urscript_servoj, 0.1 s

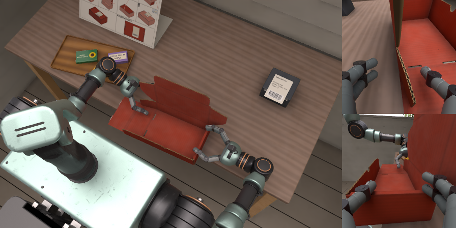R joints -1 15 76 101 -92 -19, 397 -113 871, 1 100 -6, 100 0 9, 78, tips 0 -48 145, 12 47 146, -12 48 146. L joints 6 17 79 75 -89 -12, 446 156 820, 1 -85 -53, -99 5 -10, 73, tips 0 46 145, 12 -44 147, -12 -45 147. Torso joints 750. Base. Camera 15 -281 2030, 32 26 -91, 52 -85 -6
servoj([-0.0102, 0.2602, 1.3336, 1.7633, -1.6097, -0.3353]) # right
rq_move(97) # right
set_thumb([0.000, -0.048, 0.145]) # right
set_index([0.012, 0.047, 0.146]) # right
set_middle([-0.012, 0.048, 0.146]) # right
servoj([0.1000, 0.2897, 1.3872, 1.3006, -1.5611, -0.2033]) # left
rq_move(107) # left
set_thumb([0.000, 0.046, 0.145]) # left
set_index([0.012, -0.044, 0.147]) # left
set_middle([-0.012, -0.045, 0.147]) # left
set_torso([0.750])
set_base([0.000, 0.000, 0.0000])

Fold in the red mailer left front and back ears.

servoj([0.0237, 0.2270, 1.3197, 1.7091, -1.6742, -0.3037]) # right
rq_move(96) # right
set_thumb([0.000, -0.048, 0.146]) # right
set_middle([-0.012, 0.047, 0.147]) # right
servoj([0.0970, 0.2906, 1.3920, 1.3023, -1.5609, -0.2016]) # left
rq_move(106) # left
set_thumb([0.000, 0.045, 0.145]) # left
set_index([0.012, -0.045, 0.147]) # left
set_base([0.000, 0.000, 0.0002])
